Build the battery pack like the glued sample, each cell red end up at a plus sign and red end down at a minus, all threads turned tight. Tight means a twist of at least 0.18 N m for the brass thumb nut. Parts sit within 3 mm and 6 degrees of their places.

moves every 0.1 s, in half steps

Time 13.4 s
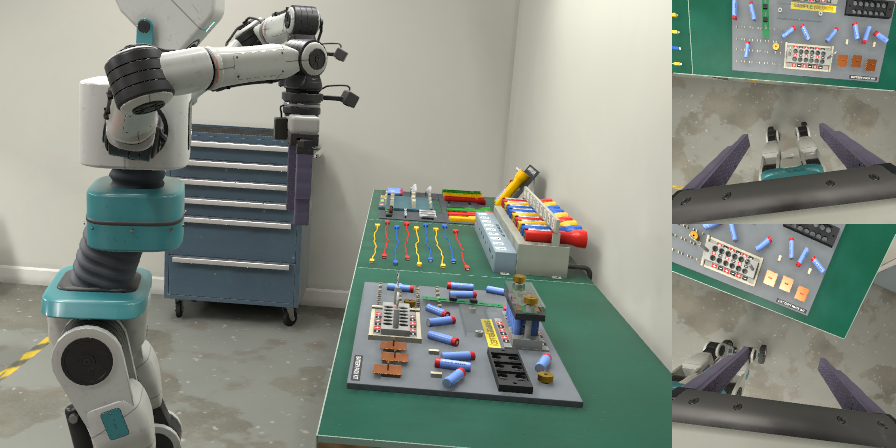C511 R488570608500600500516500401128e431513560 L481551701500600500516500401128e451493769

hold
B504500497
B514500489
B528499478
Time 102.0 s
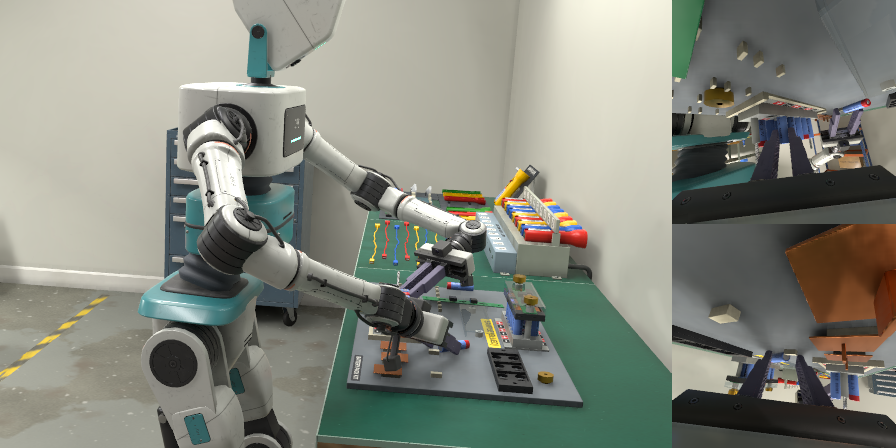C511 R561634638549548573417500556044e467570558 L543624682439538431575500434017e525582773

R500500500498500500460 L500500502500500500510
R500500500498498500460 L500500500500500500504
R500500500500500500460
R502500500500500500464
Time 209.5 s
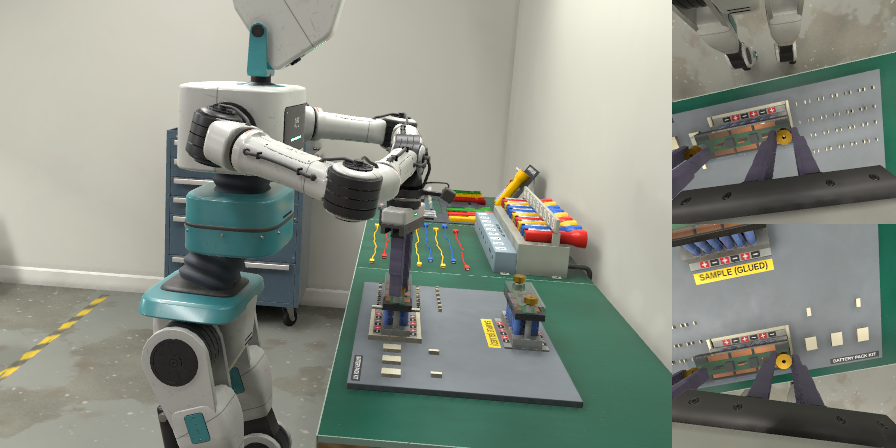C511 R538614653500600500462500408028e511553583 L540614695500600500513500599027e540545770

R500500498500572500500 L500500498500578500500
R500502500500534500500 L498500498500538500500
hold
R500500500500502500491
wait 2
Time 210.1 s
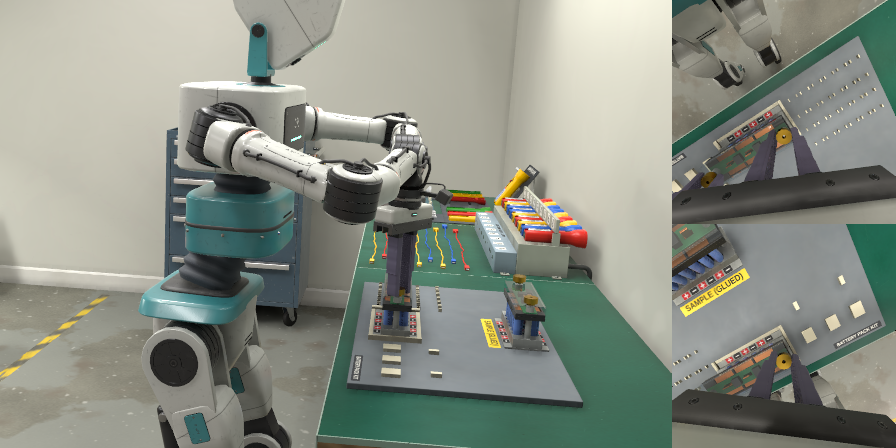C511 R538614653500600500434500425025e511554583 L540614695501600500547500589027e540545770

hold
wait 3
R500500500500540500500 L498500500500540502500
R500500500500572500500 L498500500500572502500
R500502500500552500500 L500500498500552500500
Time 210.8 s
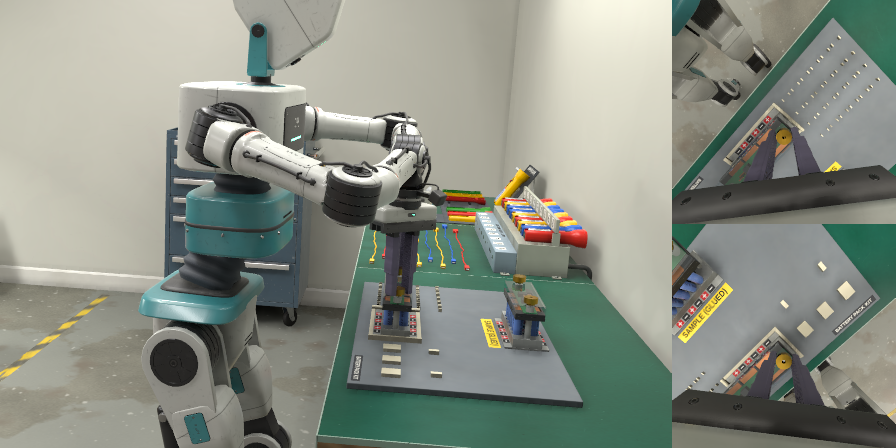C511 R538614653500600500414500448028e511555584 L540614695500600500572500570028e540545770

R500502500500520500500 L500500498
hold
hold
R500500500500500500513 L498500500500500500514
hold
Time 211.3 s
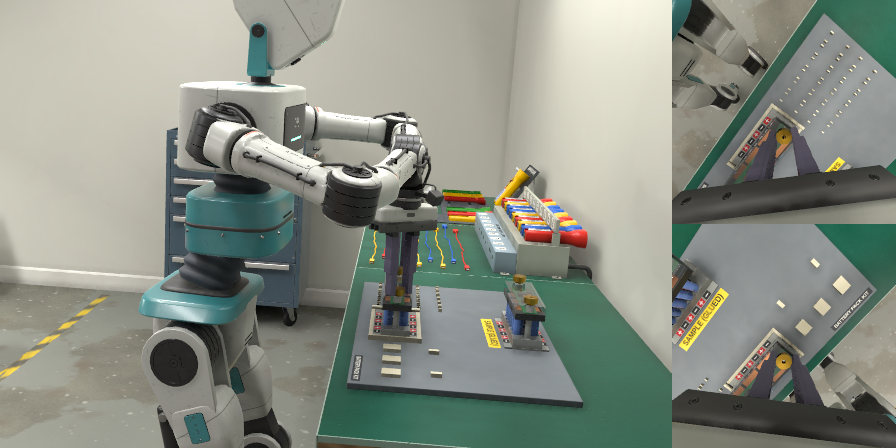C511 R538614653500600500412500452027e511556584 L540614695501600500574499567027e540544770

hold
hold
hold
hold
R500498500 L500496500
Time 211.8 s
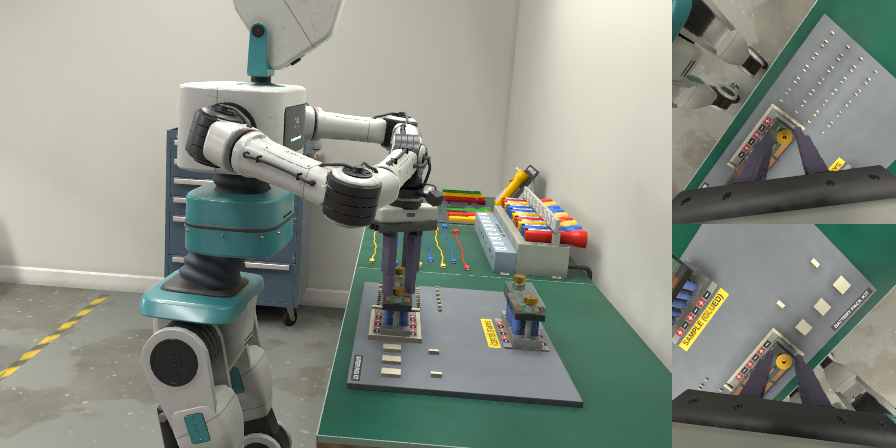C511 R538614653500600500412500452040e511556584 L540614695500600500574500567041e540544770

R500480500 L500480500
R498458498500500500530e504472496 L500458502500500500529
R489438483 L495438518
R477430466e483448463 L487430539
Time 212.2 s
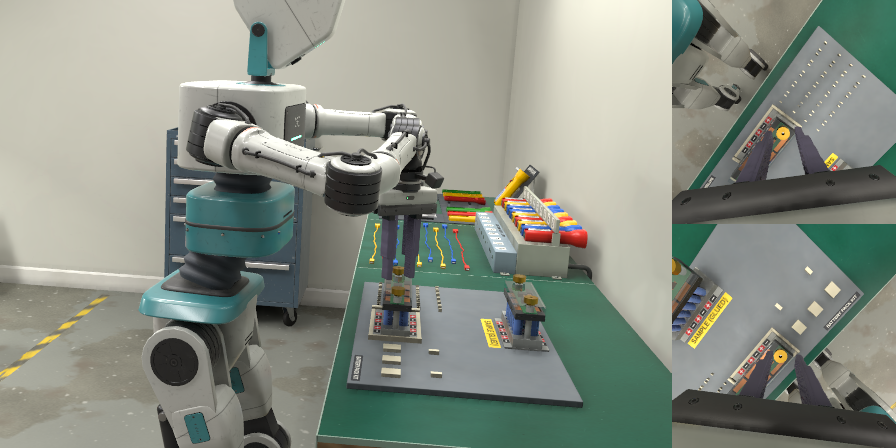C511 R536603650500600500412500452040e511551582 L539603698501600500574500567041e539540772

R462440449e466450446 L479440560
R453454435e451462440 L474456576
R450468430 L472468582e456484582
R453476431 L474476580e452486576
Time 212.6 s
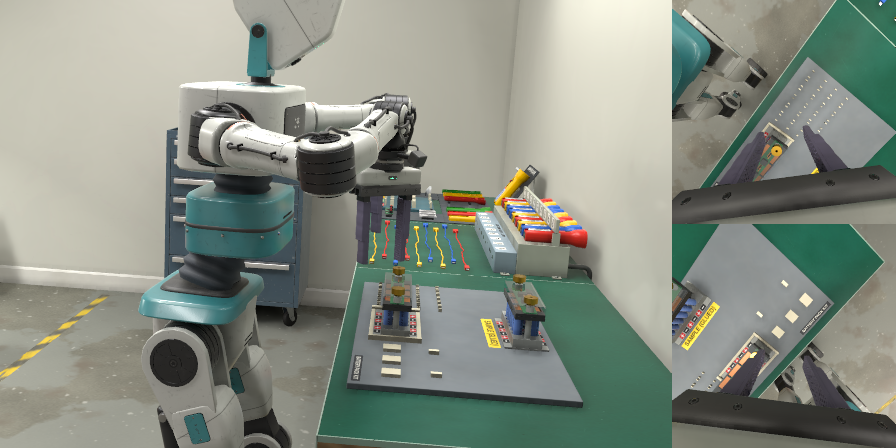C511 R526594636501600500412501452070e500542569 L534593715501600499574500567070e532535788

R471486456 L484488549
L495498516
R500502500
hold
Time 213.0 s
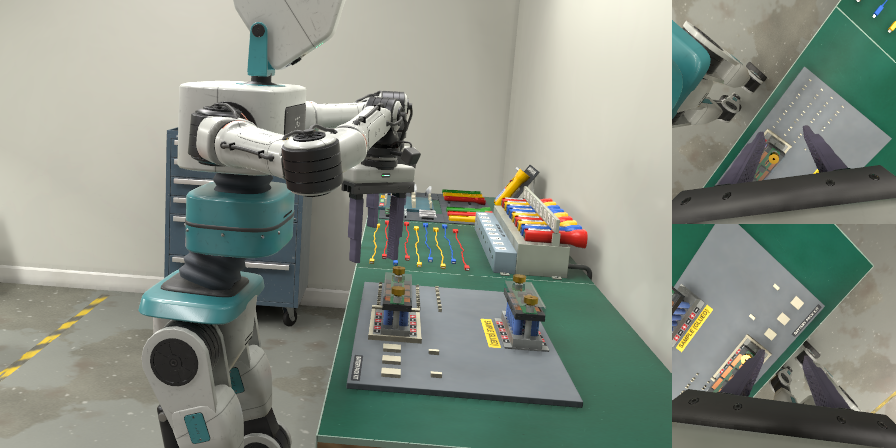C511 R523593633500600500412500452070e495541565 L532593719500600500574500567070e527534794

R498500500500500500500
R500500500
hold
hold
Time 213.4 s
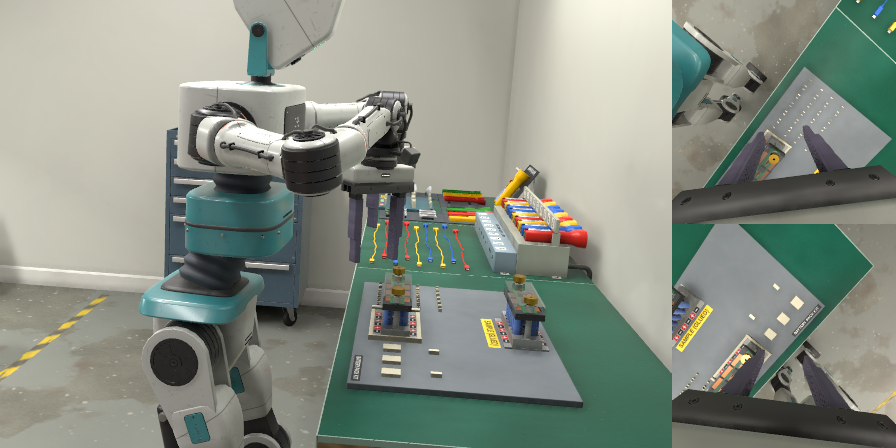C511 R523593633500600500412500452070e495541565 L532593719500600500574500567070e528534793

hold
hold
hold
hold
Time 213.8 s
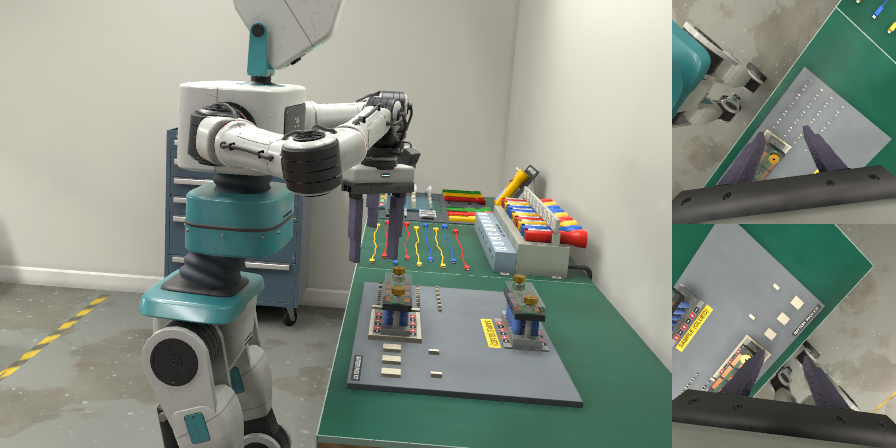C511 R523593633500600500412500452070e495541565 L532593719500600500574500567070e528534793

hold
hold
hold
hold
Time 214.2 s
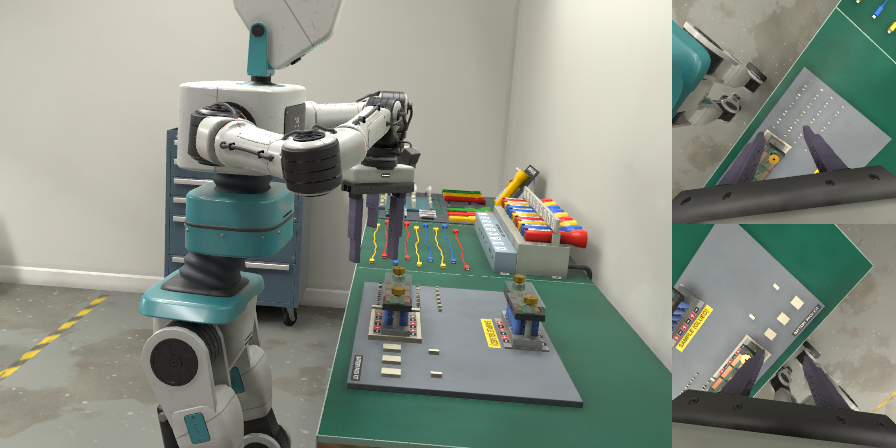C511 R523593633500600500412500452070e495541565 L532593719500600500574500567070e528534793

done
